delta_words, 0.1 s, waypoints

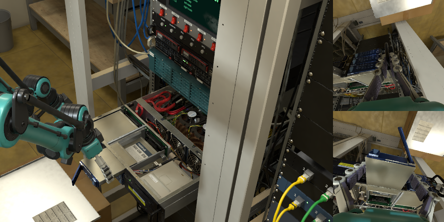R -173 1063 973, 20 97 15, -61 0 79, 111. L -271 1067 1162, 36 89 27, -61 0 79, 7. Camera 1125, 2 64 76, 100 -3 0

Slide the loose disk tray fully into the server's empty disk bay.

R right 30 up 1 away 24 tipaway 0 close 9 L left 1 up 1 tipaway 0 close 7
